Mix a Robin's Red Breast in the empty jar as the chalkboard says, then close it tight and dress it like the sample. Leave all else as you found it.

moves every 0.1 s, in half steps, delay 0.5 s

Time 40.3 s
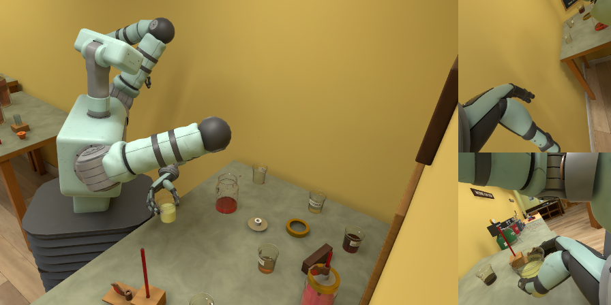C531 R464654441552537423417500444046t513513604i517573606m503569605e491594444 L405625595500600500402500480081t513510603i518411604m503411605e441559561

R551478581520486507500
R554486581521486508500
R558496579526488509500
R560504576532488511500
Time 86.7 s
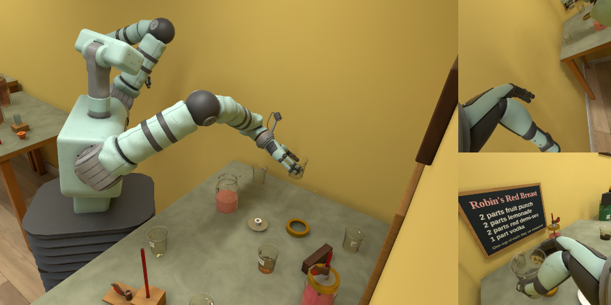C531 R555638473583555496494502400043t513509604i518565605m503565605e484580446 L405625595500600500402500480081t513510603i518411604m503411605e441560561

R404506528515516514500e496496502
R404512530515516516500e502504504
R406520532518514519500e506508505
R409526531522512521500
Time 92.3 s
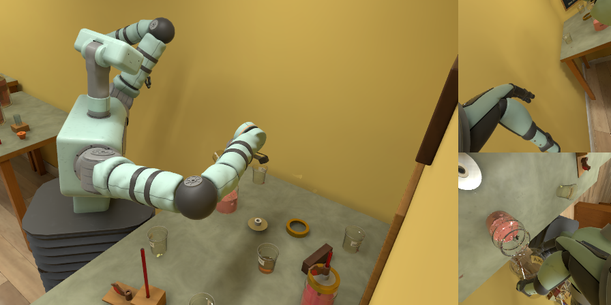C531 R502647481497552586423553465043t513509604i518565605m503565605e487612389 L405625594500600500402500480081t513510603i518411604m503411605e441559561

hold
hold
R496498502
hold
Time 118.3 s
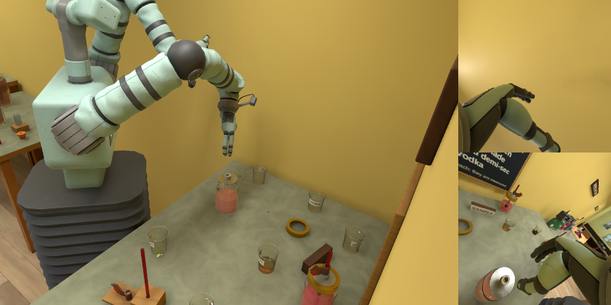C531 R506629476502600500489500401044t513511604i518568606m504568606e477552442 L473572552477526594429562465081t513510603i518411604m503410605e420522529

hold
hold
L497498500
L499498502
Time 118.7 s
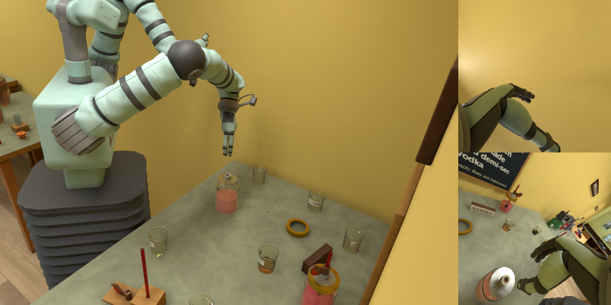C531 R506629476502600500489500401044t513511604i518568606m504568606e476552442 L473572552476526593430563465081t513510603i518411604m503410605e419522528

hold
L497498500
hold
hold
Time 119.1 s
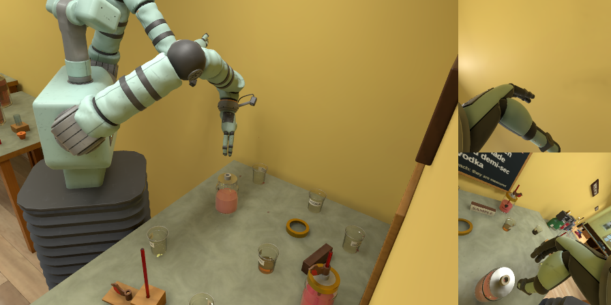C531 R506629476502600500489500401044t513511604i518568606m504568606e476552442 L473572552476526594430563465081t513510603i518411604m503410605e419522528

hold
Lt500504499i500495498m500498499
Lt499511494i500488493m500491495
Lt500517489i500484490m500488492
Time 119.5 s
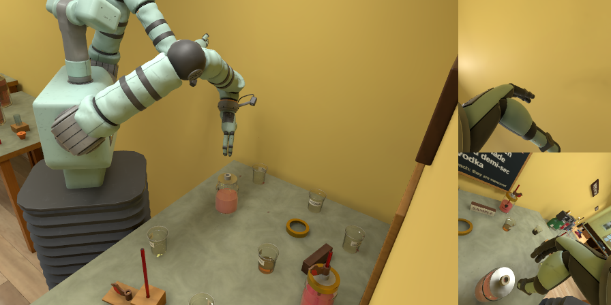C531 R506629476502600500489500401044t513511604i518568606m504568606e476552442 L473572552476526594430562465081t513510603i518411604m503410605e419522529

Lt500517488i500485489m500482488
Lt500512490i500488490m500487490
Lt499506494i500492492m500490492
Li500496495m500496496
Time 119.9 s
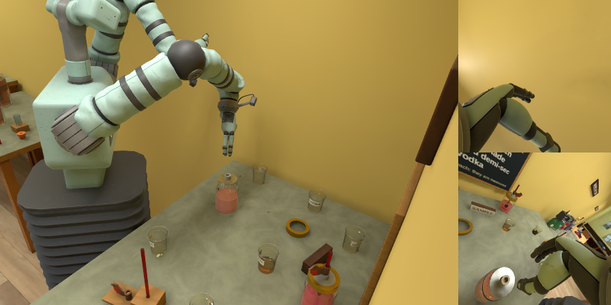C531 R506629476502600500489500401044t513511604i518568606m504568606e476552442 L473572552476526594430563465081t512514602i518407603m503408604e419522529

Lt501501499m500498499
R498494499499494502500t500497500i500503500m500503500 Lt501497504i500506505m500504504
R501486498496480502500t500491500i500509500m500509500 Lt501491507i500510508m500510508
R504478495494462501500t500486500i500514500m500514500 Lt500492507i500501501m500501500
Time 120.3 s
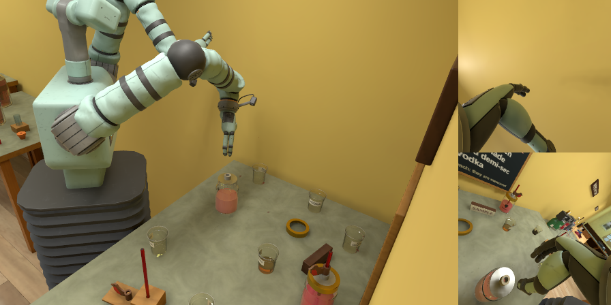C531 R506629476502600500489500401044t513511604i518568606m504568606e476552442 L473572552476526594430562465081t512530590i518392592m503391592e419522529

R508476493492448501500t500484500i500514500m500517500 Lt500493504i500504501m500503500
R513478490489440502500t500485498i500514498m500514499 Lt500502498i500504502m500503502
R517482488487438500500t500491498 Lt500501499i500504503m500504503
R520488487486438499500i500505499 Lt500501500i500501502m500503503
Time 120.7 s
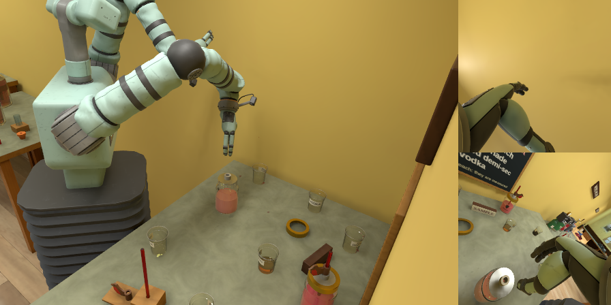C531 R506628476501600499496499400049t513509605i518570606m504571606e476551443 L473572552476526594430562465081t513528592i518395594m503393594e419522529

R522492487487436498500m500502500 Lt500499501i500502502m500503503
R525496484488438496500 Lt500498502
R529498482490438493500 Lt500497502i500501500m500500501
R533504480492436494500 L505504496496502502500t500491504i500507503m500503501
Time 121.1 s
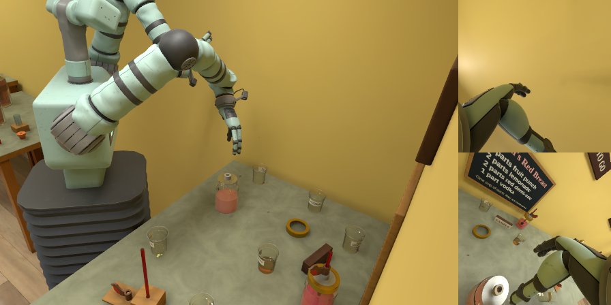C531 R509624474502600492539491408081t513491604i518587604m504588605e472545441 L473572552476526594430563465081t513525594i518399596m503397596e419522529

R540512477492436494500 L528522486483508510500t500498501i500500501m500501500
R548520473495436494500 L552544477467512517500t500497501i500502501m500503501e559522562
R563534470498436496500 L573562470456516522500t500504498i500497499m500499500e577538584
R575548467500440497500 L582572464448520526500t500502499m500499500
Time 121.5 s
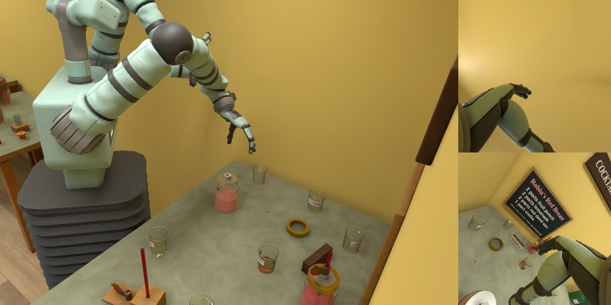C531 R516624470511598485576482438081t513490603i518589604m504590605e470541435 L473572553476526594430562465081t513523597i518401598m503399599e419522529

R583564463502452501500 L582576462443520525500m500499500
R586572462502466507500e541586436 L576578460442518521500
R585580464503482512500e543594457 L570580457440516520500
R582586464506498515500 L565580457440516520500
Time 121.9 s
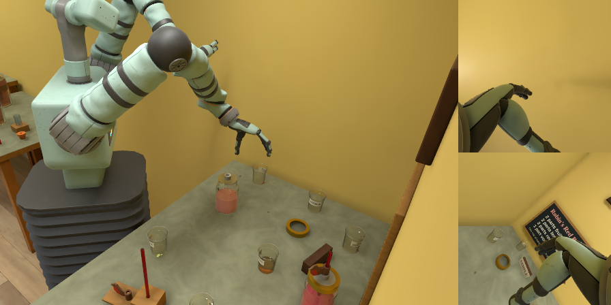C531 R527628465521597489596477482081t513490603i518589604m504590605e472544421 L483581547480544588421546459081t513519598i518403599m503401600e430527540

R579590469507510518500 L562582454440516517500
R571590476507518518500e538594529 L559584452438514516500
R556588482508524516500e533602530 L553588450436514515500e529564522
R540576487506524512500e524590531 L548590446436512512500e537610531
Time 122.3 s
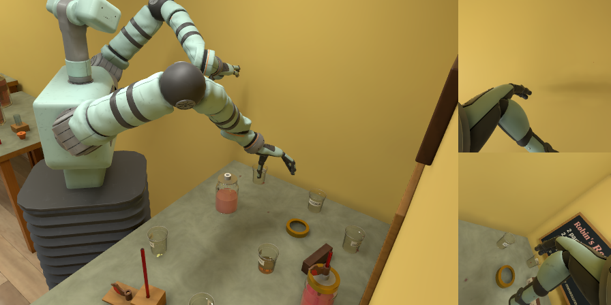C531 R546645457517598495598483509081t513490603i518589604m504590605e481561408 L501600537479573565410512457081t513520597i518401599m503400599e447543556

R519542492502516507500 L540588440436512512500e541642536
R504516498502508501500 L533596443436510512500e527626521
R499500502 L524594438436510509500e512610514
L513594437435508506500e505620514
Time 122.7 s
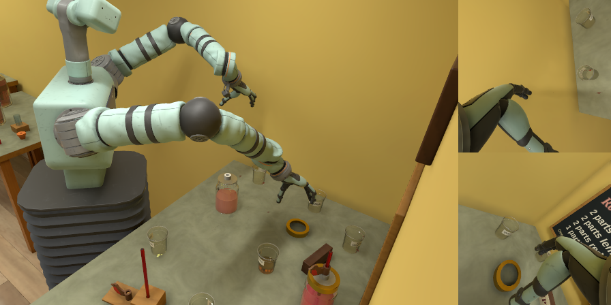C531 R561665452503600498600497498081t513490603i518589604m504590605e488580413 L514620526473592529407482468081t513520597i518401599m503400599e457561563

L501588438435508503500e496620515
L492586441434506501500
L483576450434504498500
L475562461434504495500
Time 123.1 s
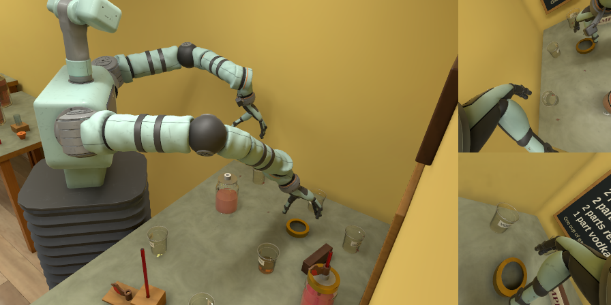C531 R564672451500600500600500491081t513490603i518589604m504590605e490587415 L522640511464593487408463489081t513520597i518401599m503400599e463587568

L466550472434500491500
L460538483435496486500
L458524496436494482500
L461510508440490480500
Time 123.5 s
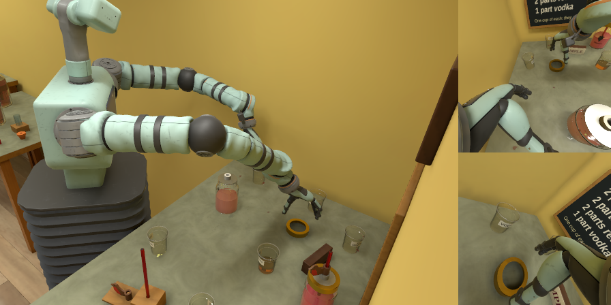C531 R564671451500600500600500491081t513490603i518589604m504590605e490587416 L522658497461576448408462512081t513520597i518401599m503400599e460612572

L466500519448488479500
L473494522459488481500
L485494514476492489500
L492496504489496494500
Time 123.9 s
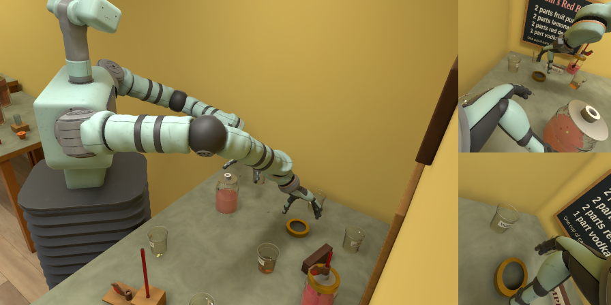C531 R564671451500600500600500491081t513490603i518589604m504590605e490587415 L515666492468547418405480525081t513520597i518401599m503400599e446638577

hold
hold
L497498500
hold
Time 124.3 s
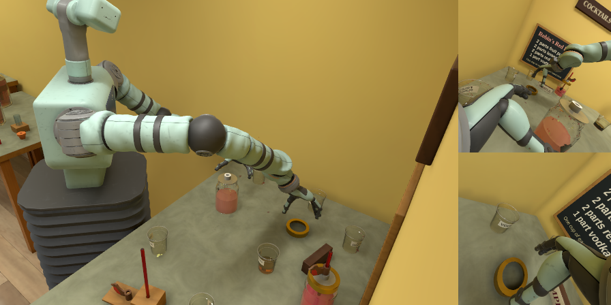C531 R564671451500600500600500491081t513490603i518589604m504590605e490587416 L510665496480525405402499521081t513520597i518401599m503400599e431654575

hold
hold
R496496499
hold
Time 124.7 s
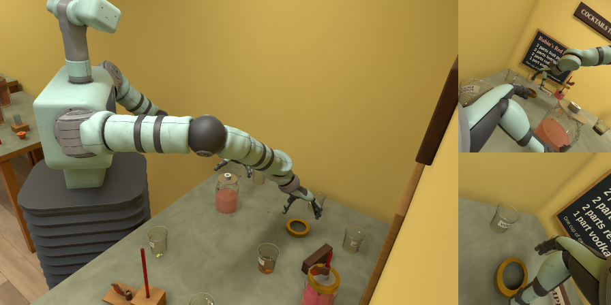C531 R564671451500600500600500491081t513490603i518589604m504590605e490587416 L510665496481524405402501520081t513520597i518401599m503400599e430655575

R497496500
hold
hold
hold
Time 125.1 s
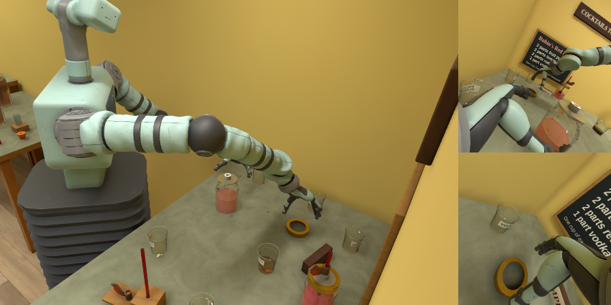C531 R564671451500600500600500491081t513490603i518589604m504590605e490587416 L510666496481523405402500520081t513520597i518401599m503400599e430655575

hold
hold
hold
hold
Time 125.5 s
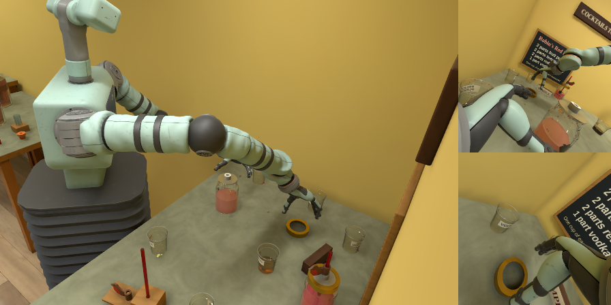C531 R564671451500600500600500491081t513490603i518589604m504590605e490587416 L510666496481524405402500520081t513520597i518401599m503400599e430655575

hold
hold
hold
hold
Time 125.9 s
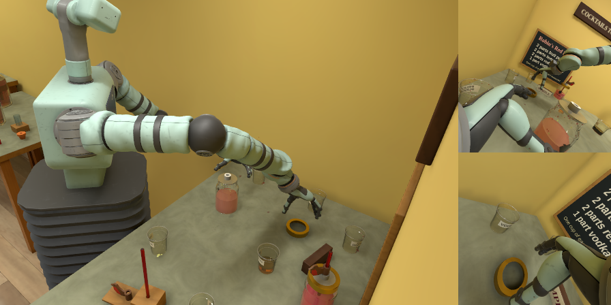C531 R564671451500600500600500491081t513490603i518589604m504590605e490587416 L510666496481524405402500520081t513520597i518401599m503400599e430655575

hold
hold
hold
hold
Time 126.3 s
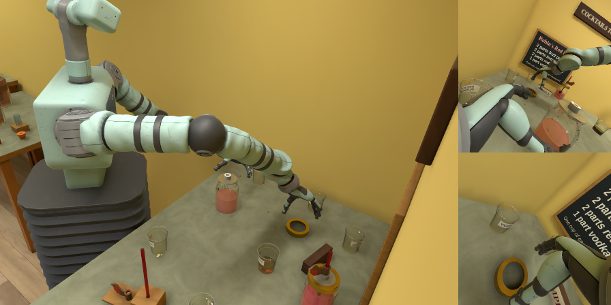C531 R564671451500600500600500491081t513490603i518589604m504590605e490587416 L510666496481524405402500520081t513520597i518401599m503400599e430655575

hold
hold
hold
hold
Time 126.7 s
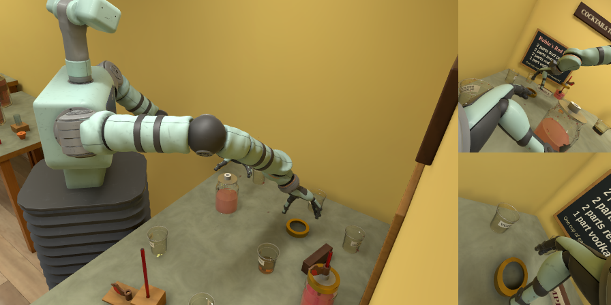C531 R564671451500600500600500491081t513490603i518589604m504590605e490587416 L510666496481524405402500520081t513520597i518401599m503400599e430655575

hold
hold
hold
hold
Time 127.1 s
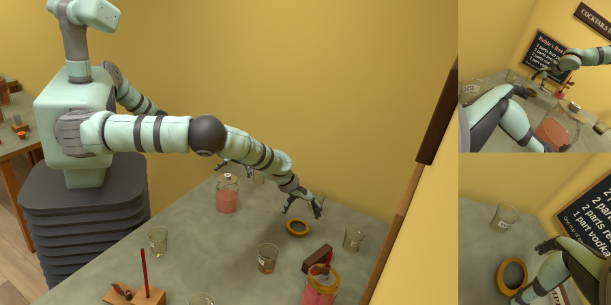C531 R564671451500600500600500491081t513490603i518589604m504590605e490587416 L510666496481524405402500520081t513520597i518401599m503400599e430655575

hold
hold
hold
hold
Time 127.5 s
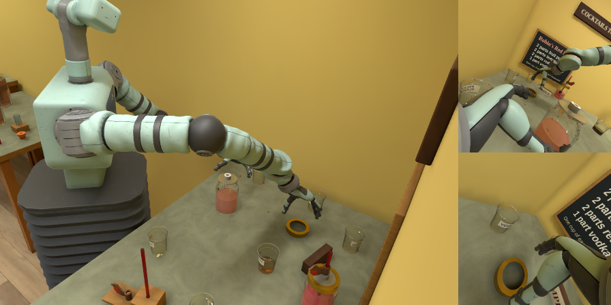C531 R564671451500600500600500491081t513490603i518589604m504590605e490587416 L510666496481524405402500520081t513520597i518401599m503400599e430655575

hold
hold
hold
hold
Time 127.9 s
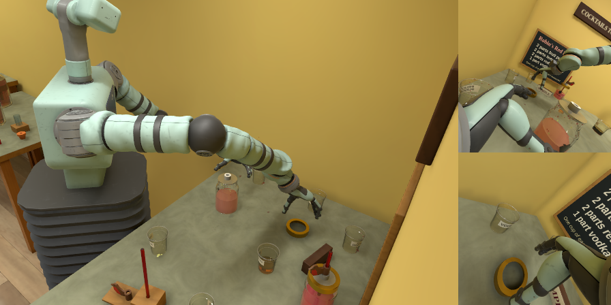C531 R564671451500600500600500491081t513490603i518589604m504590605e490587416 L510666496481524405402500520081t513520597i518401599m503400599e430655575

hold
hold
hold
hold
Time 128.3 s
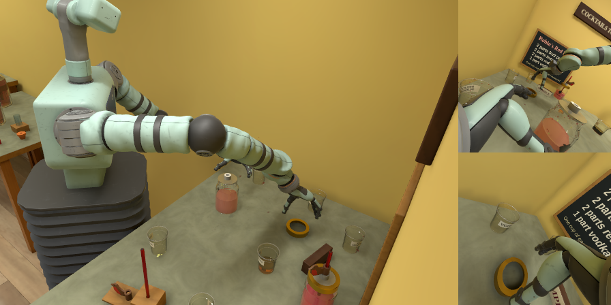C531 R564671451500600500600500491081t513490603i518589604m504590605e490587416 L510666496481524405402500520081t513520597i518401599m503400599e430655575

hold
hold
hold
hold
